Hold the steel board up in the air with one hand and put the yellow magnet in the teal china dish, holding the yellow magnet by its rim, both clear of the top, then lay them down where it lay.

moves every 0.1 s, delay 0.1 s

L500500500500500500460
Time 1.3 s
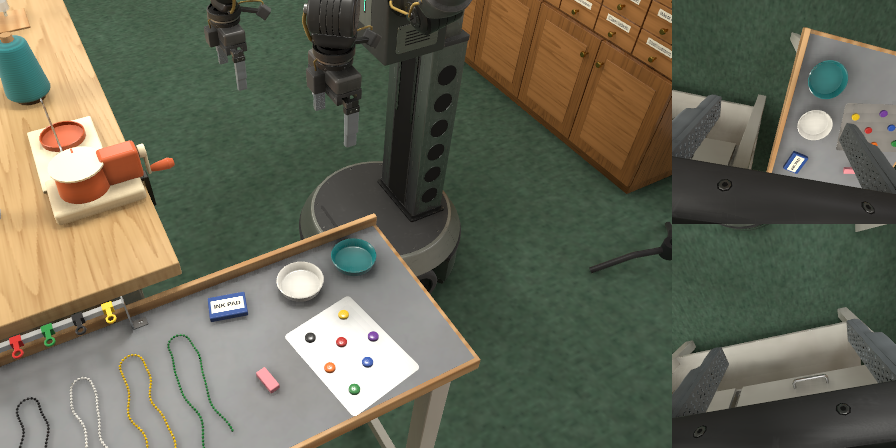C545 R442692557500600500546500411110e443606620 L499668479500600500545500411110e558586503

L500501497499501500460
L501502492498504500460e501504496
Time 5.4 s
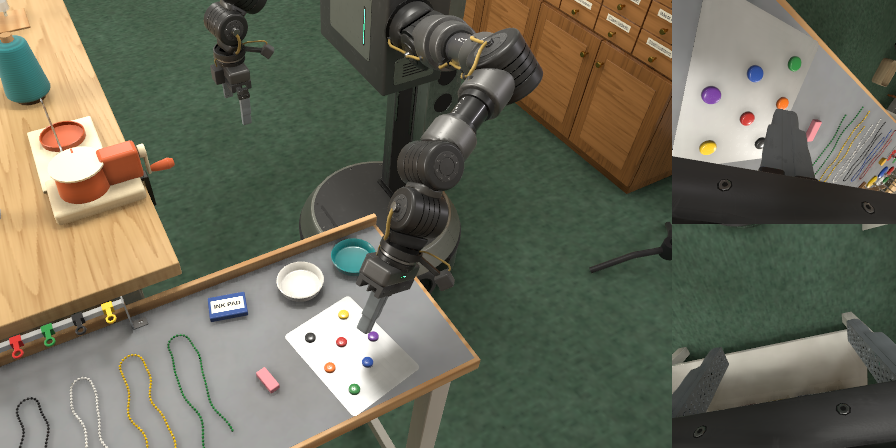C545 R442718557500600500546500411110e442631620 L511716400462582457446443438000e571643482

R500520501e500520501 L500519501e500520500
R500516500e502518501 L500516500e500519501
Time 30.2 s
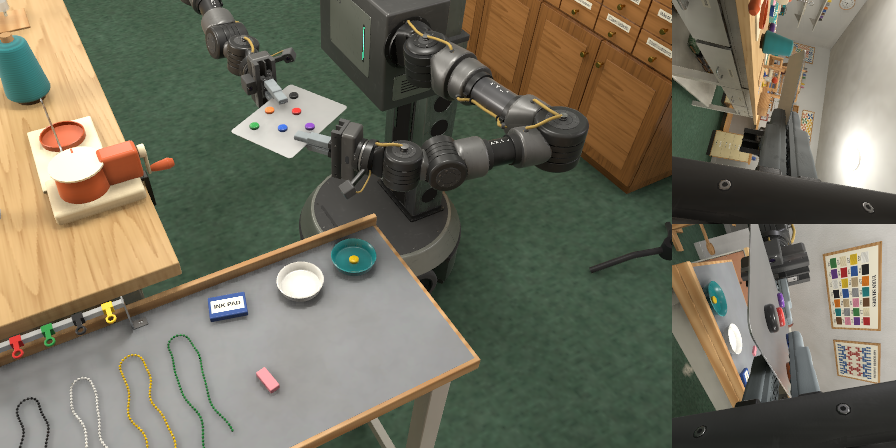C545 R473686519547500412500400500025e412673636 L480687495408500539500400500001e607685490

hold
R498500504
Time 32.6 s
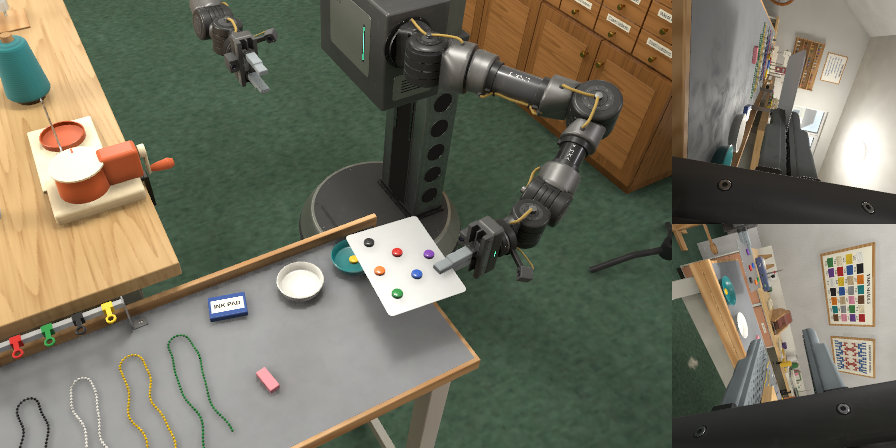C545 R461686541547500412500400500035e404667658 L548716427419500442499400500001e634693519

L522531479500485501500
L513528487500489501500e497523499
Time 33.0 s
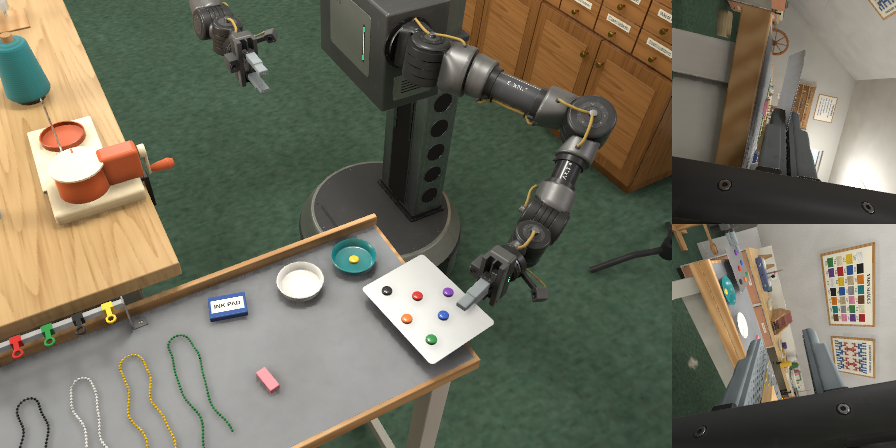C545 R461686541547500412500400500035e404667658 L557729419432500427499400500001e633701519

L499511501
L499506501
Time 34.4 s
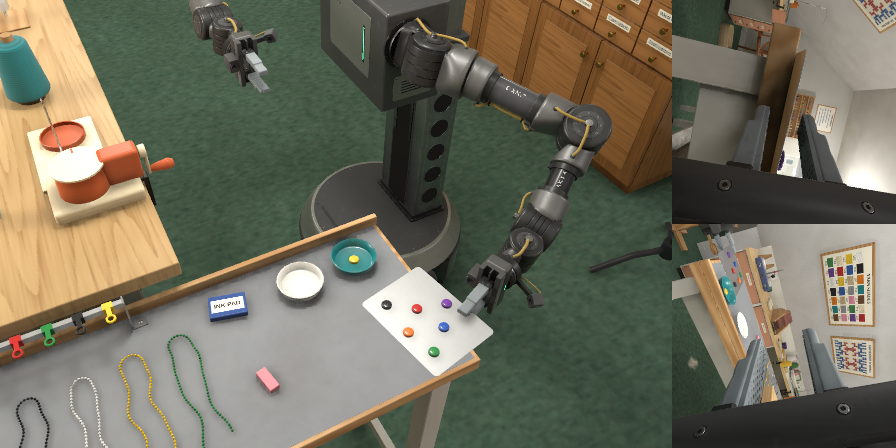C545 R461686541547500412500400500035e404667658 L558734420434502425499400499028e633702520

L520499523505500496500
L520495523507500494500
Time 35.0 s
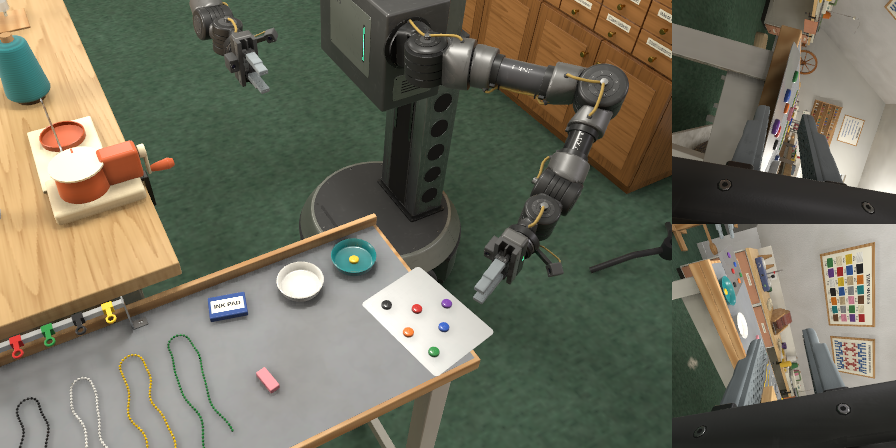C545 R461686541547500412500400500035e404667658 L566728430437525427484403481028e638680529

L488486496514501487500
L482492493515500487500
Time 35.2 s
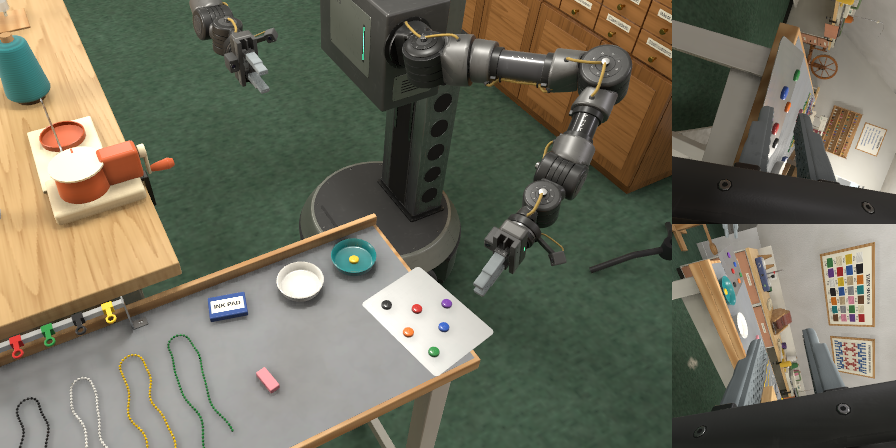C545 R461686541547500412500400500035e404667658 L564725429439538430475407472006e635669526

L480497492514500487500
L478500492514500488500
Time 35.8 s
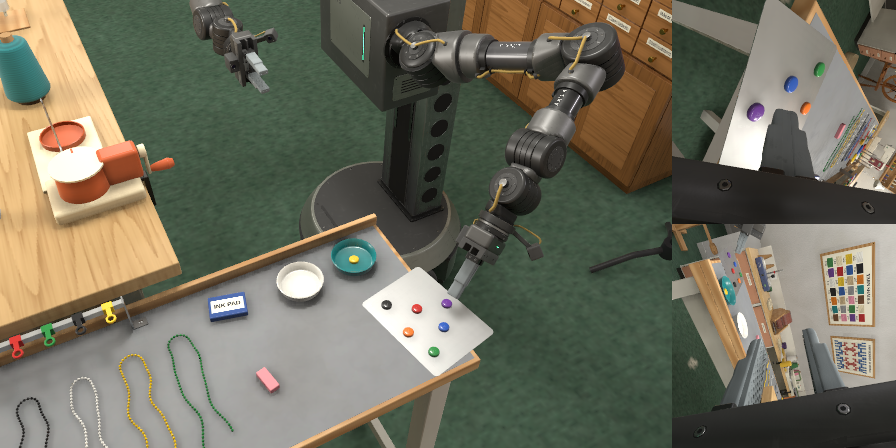C545 R461686541547500412500400500035e404667658 L551725424453571447453430446000e618652509

L481504491511500490500
L487505492508500493500
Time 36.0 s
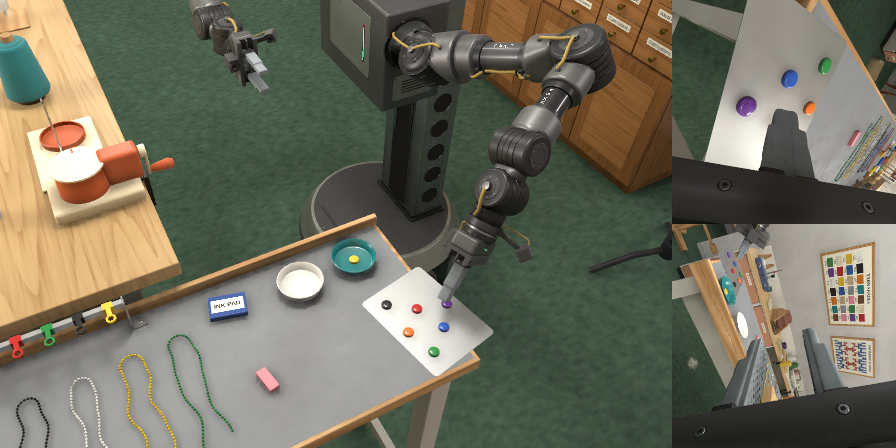C545 R461686541547500412500400500035e404667658 L546725423459579454448438441000e611651503

L492504494505500496500
L496502496
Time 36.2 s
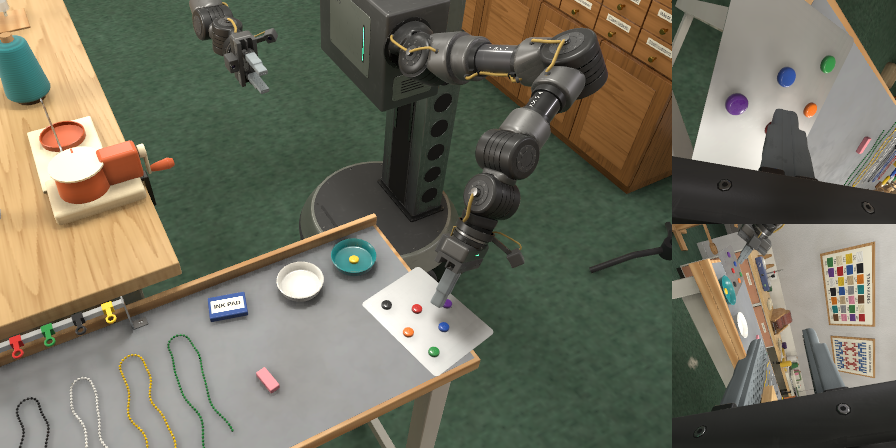C545 R461686541547500412500400500035e404667658 L545727421462582457446442438000e607651500

hold
hold
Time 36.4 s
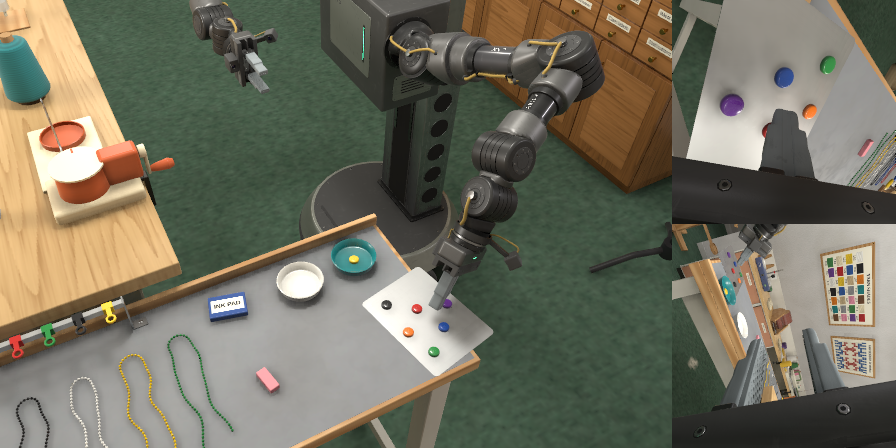C545 R461686541547500412500400500035e404667658 L544727421462582457446443438000e606651499

hold
L500503500
L500507500
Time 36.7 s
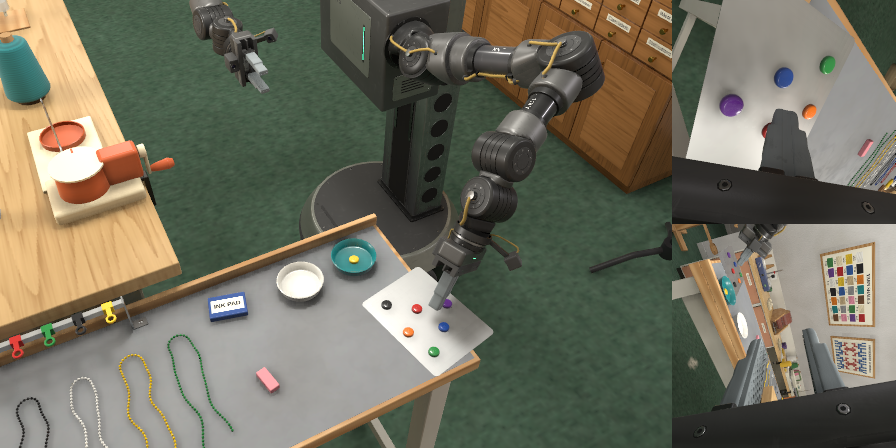C545 R461686541547500412500400500035e404667658 L544727421462582457446443438000e606651499

L500512500
L499513500
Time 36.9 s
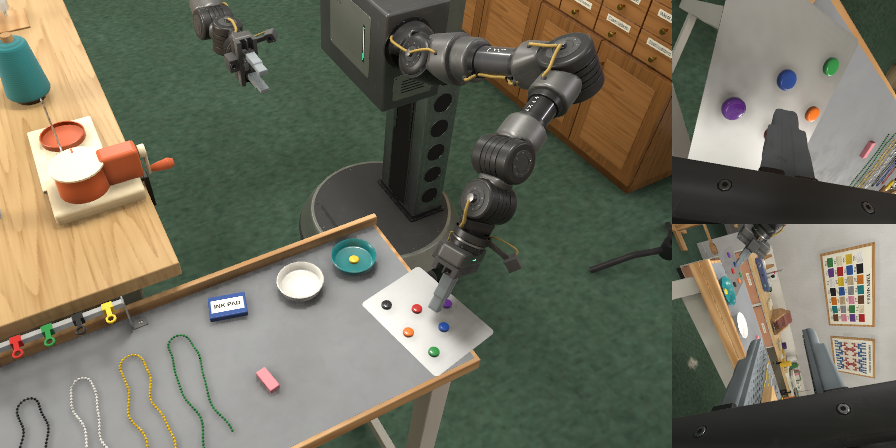C545 R461686541547500412500400500035e404667658 L544729421462582457446443438000e606652499

L499511499
L498508499
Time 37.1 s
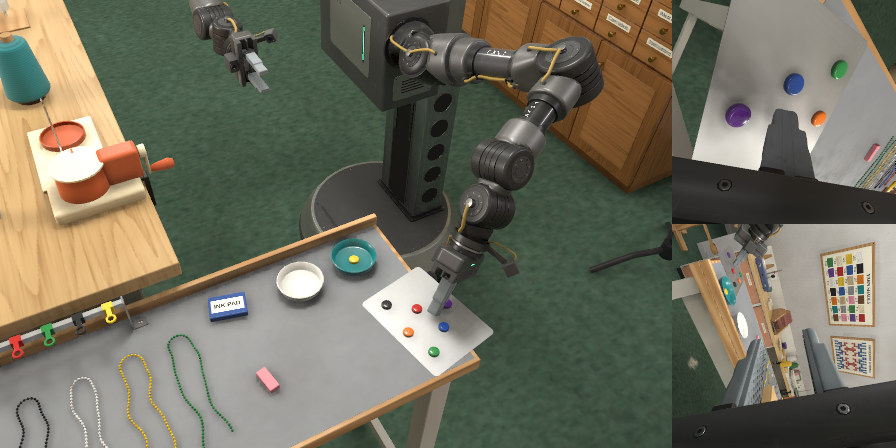C545 R461686541547500412500400500035e404667658 L544732420462582457446443438000e606654498

L493505497
L485505493
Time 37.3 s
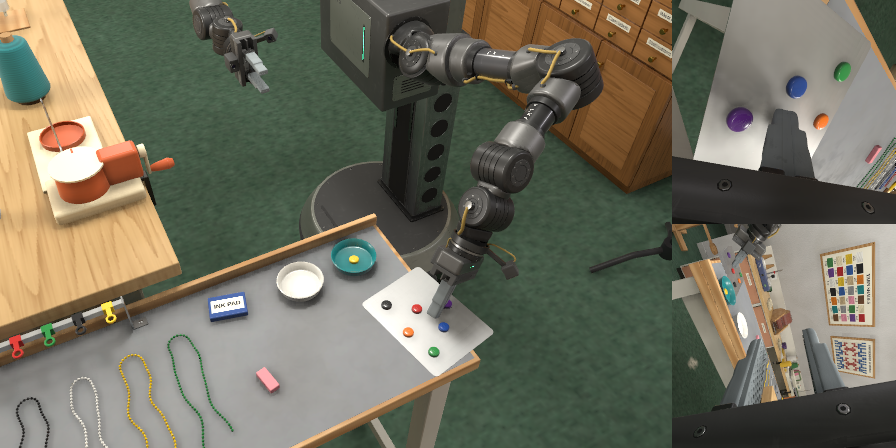C545 R462686542547500412500400500035e404667658 L543732420462582457446442438000e606654497

L477505488
L472505485
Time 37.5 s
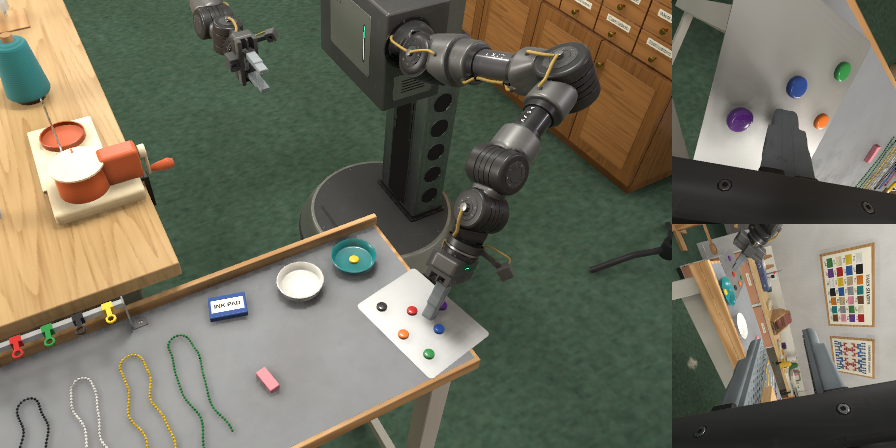C545 R462686542547500412500400500035e404667658 L539732418462582457446442438000e603656494

L468505484
L467504484
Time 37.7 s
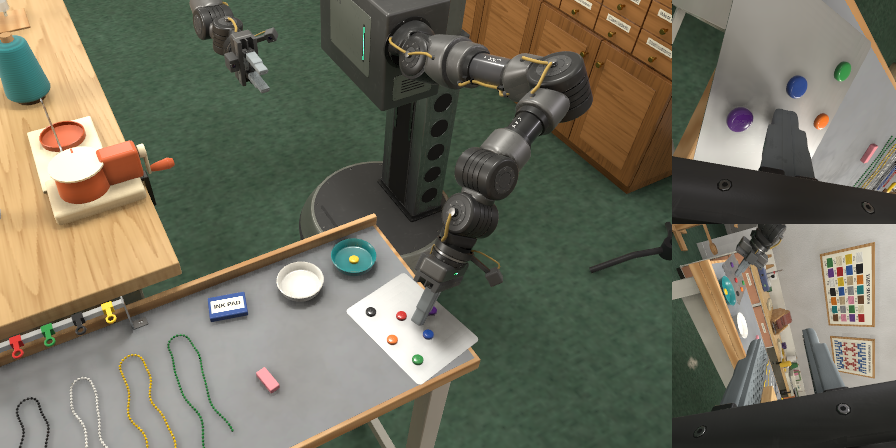C545 R461686542547500412500400500035e404667658 L533732415462582457446443438000e599659491

L467505483
L468504484
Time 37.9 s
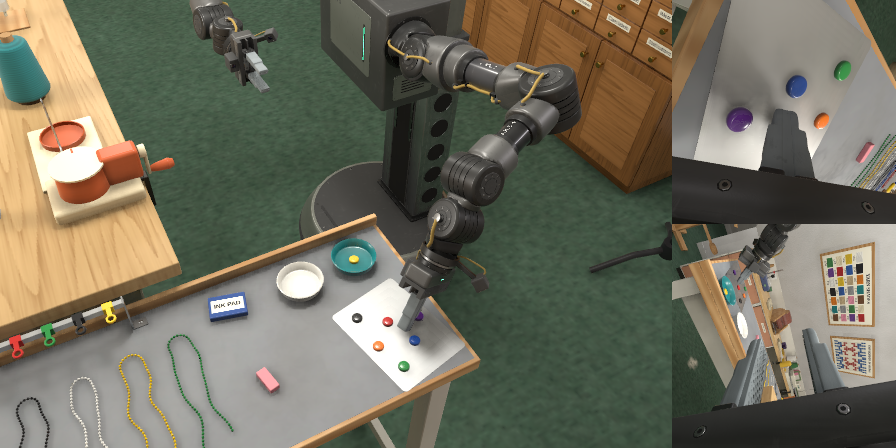C545 R461686541547500412500400500035e404667658 L527732412462582457446442438000e594663486

L470504485
L471504485
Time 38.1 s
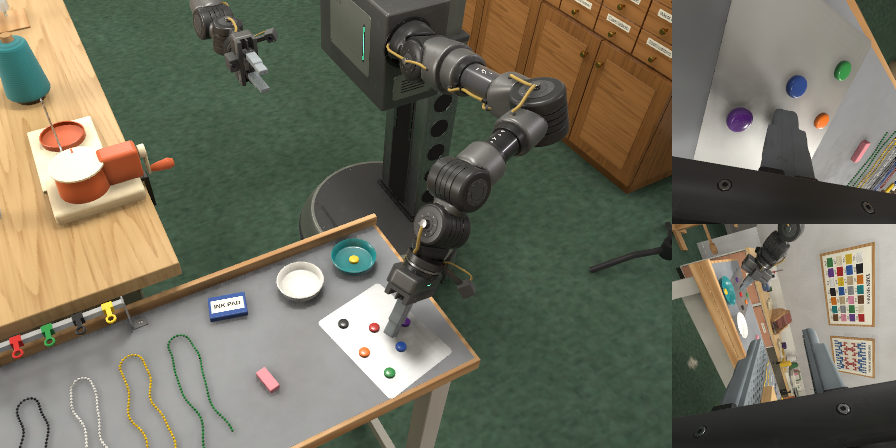C545 R461686541547500412500400500035e404667658 L521732409462582457446443438000e589667483

L473504486
L473504486
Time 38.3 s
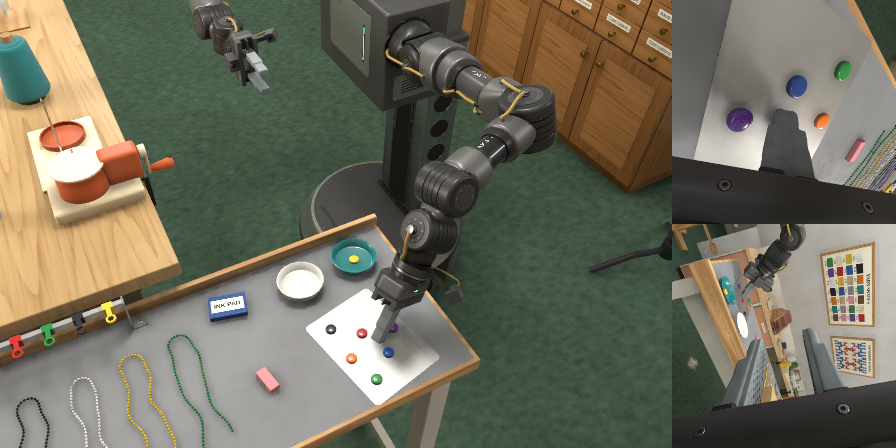C545 R462686541547500412500400500035e404667658 L515732406462582457446443438000e583666481

L476504488
L482504492
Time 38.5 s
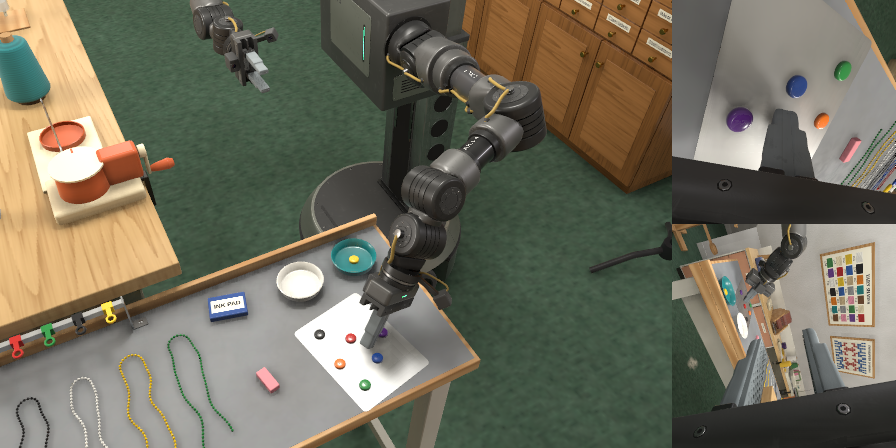C545 R462686542547500412500400500035e404667658 L511732403462582457446443438000e577663479

L490505496
hold
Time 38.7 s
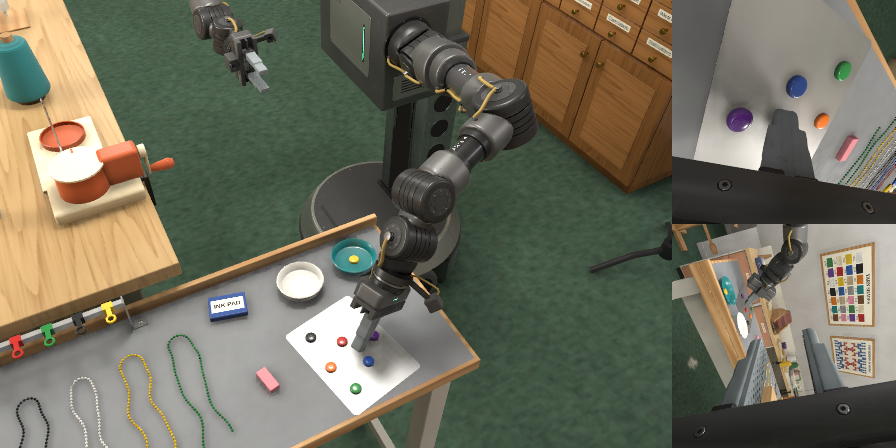C545 R461686542547500412500400500035e404667658 L508732402462582457446442438000e574663479

L499505499
hold
hold
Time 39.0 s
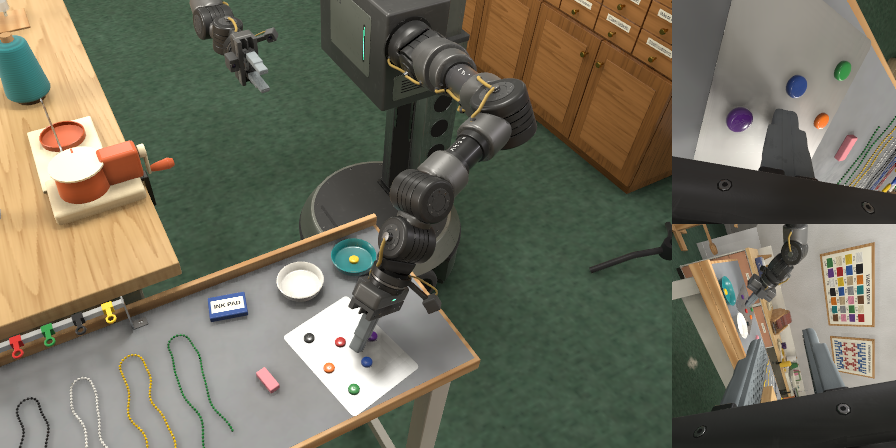C545 R461686542547500412500400500035e404667658 L508732402462582457446442438000e574663479

L499502499
L499497499
L499489500
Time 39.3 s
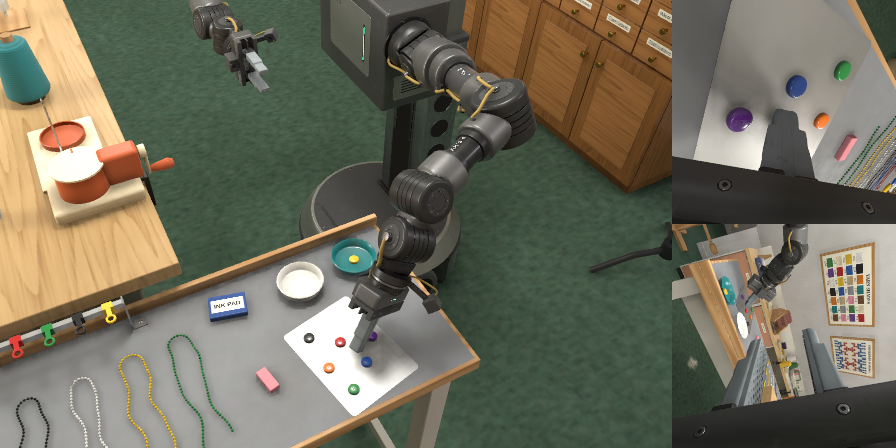C545 R461686541547500412500400500035e404667658 L508732402462582457446443438000e574662479

L501479501500500500540
L505469506500500500540
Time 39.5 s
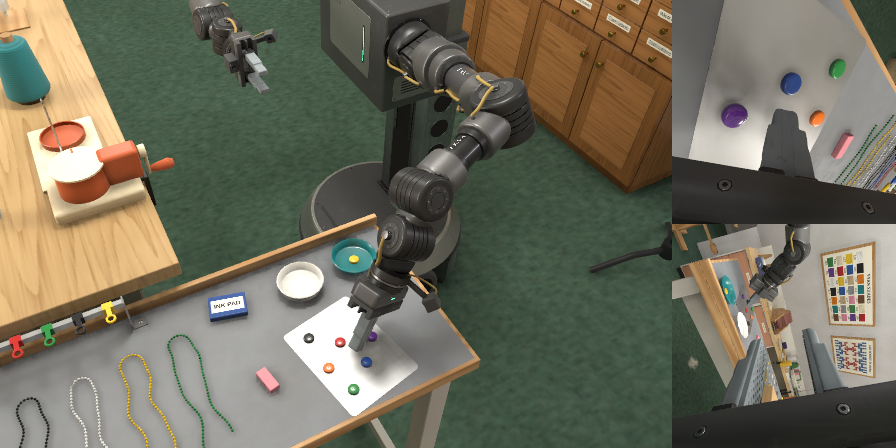C545 R461686541547500412500400500035e404667658 L508728402462582457446443438000e574660480

L509464511500500500540
L513462516500500500540e519489509
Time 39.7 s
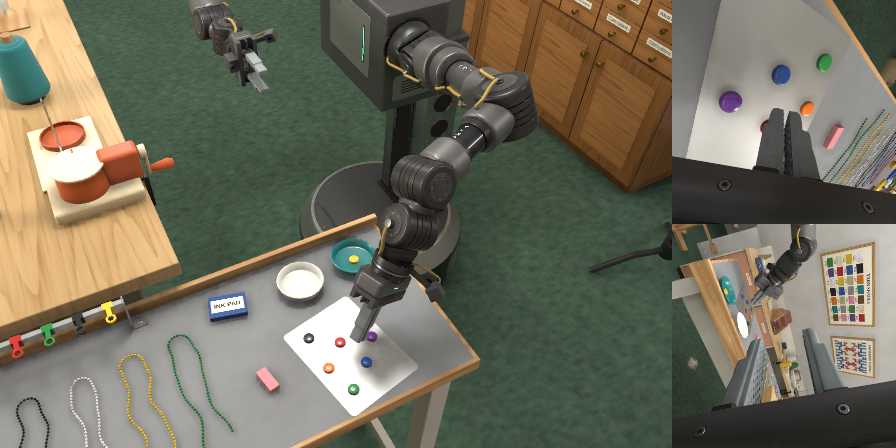C545 R461686541547500412500400500035e404667658 L510721404462582457446443438018e577658481

L517462519500500499540e522491510
L518463521500500500528e523491511
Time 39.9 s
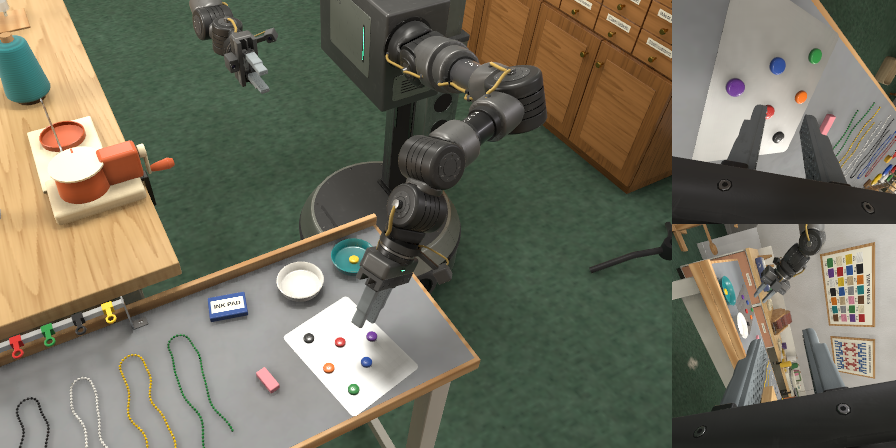C545 R461686541547500412500400500035e404667658 L513713408462582457446443438047e582656483

L517466520e521490512
L514473516e515491510
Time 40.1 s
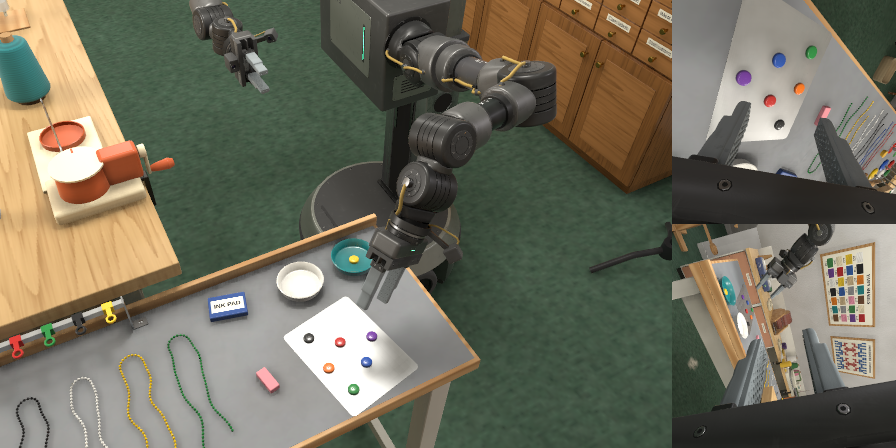C545 R461686541547500412500400500035e404667658 L517706412461582457447442438060e586654486

L510481511e509493507
L506490506e504495504
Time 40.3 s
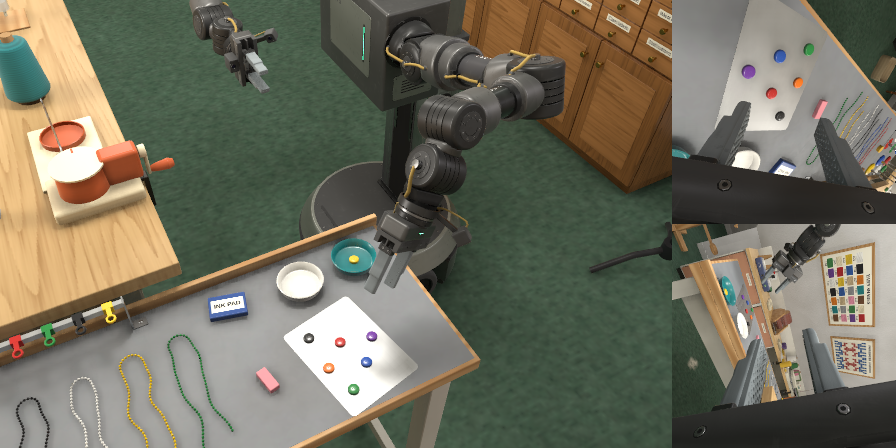C545 R461686541547500412500400500035e404667658 L519702415462582457447442438060e589653488

Le500497501
hold
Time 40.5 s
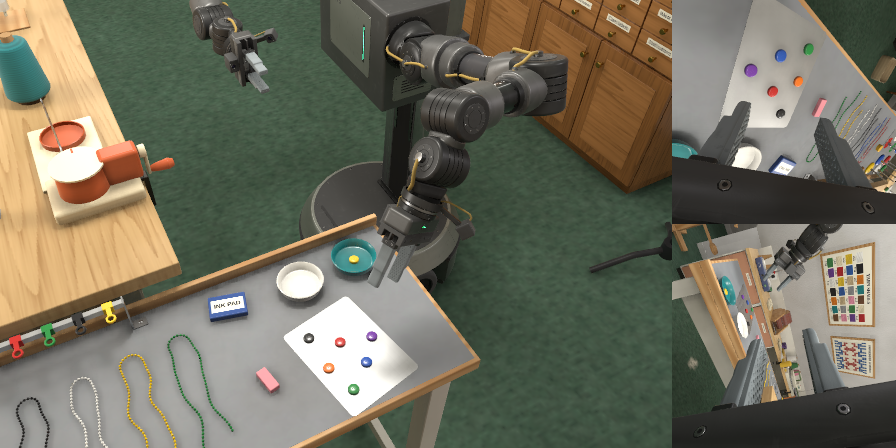C545 R461686541547500412500400500035e404667658 L519701415462582457446442438060e589652488

hold
hold
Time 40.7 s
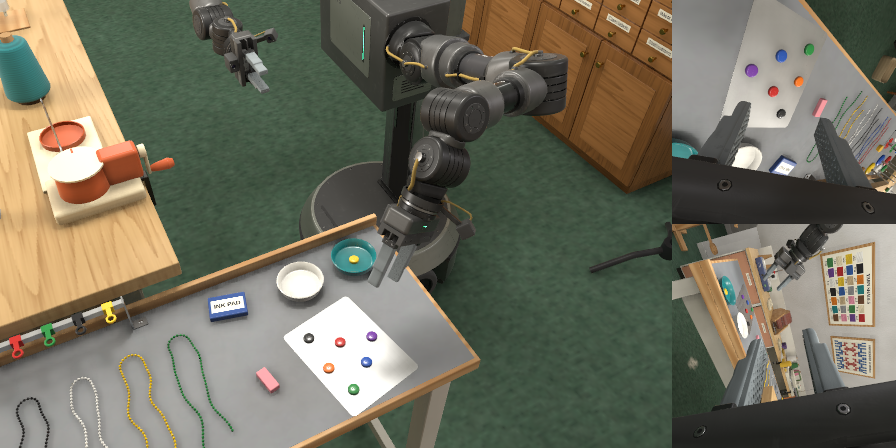C545 R461686541547500412500400500035e404667658 L519701415462582457446443438060e589652488

hold
hold
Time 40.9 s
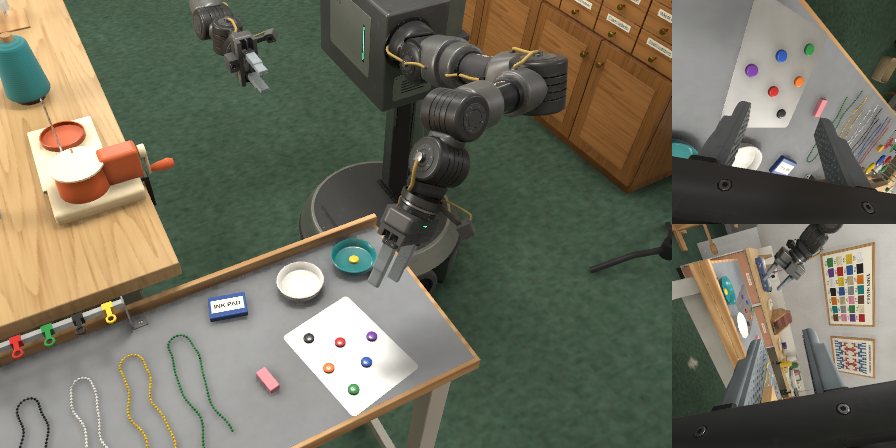C545 R461686541547500412500400500035e404667658 L519701415462582457446443438060e589652488

hold
hold
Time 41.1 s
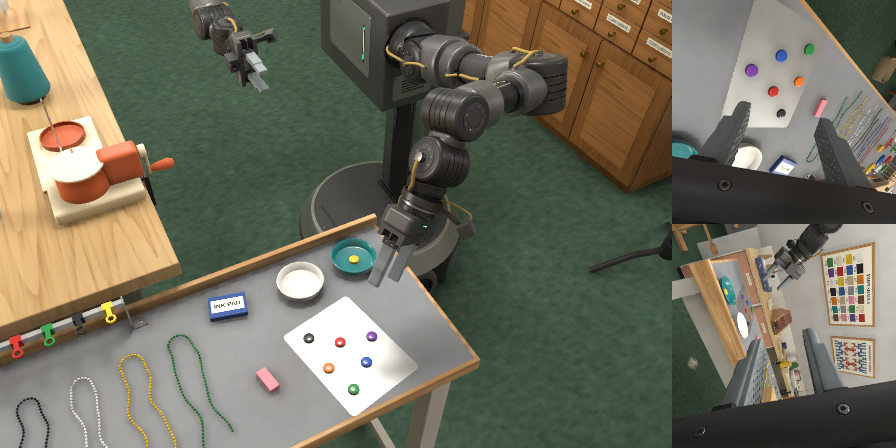C545 R461686541547500412500400500035e404667658 L519701415462582457446443438060e589652488

hold
hold
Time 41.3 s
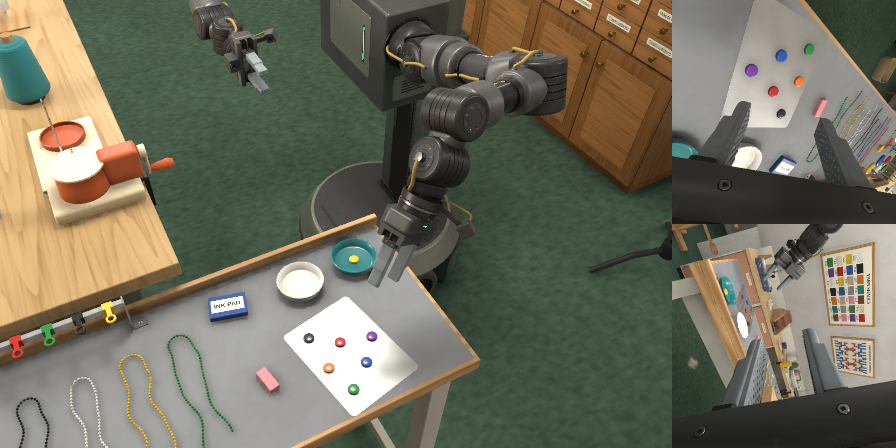C545 R461686541547500412500400500035e404667658 L519701415462582457446443438060e589652488

done
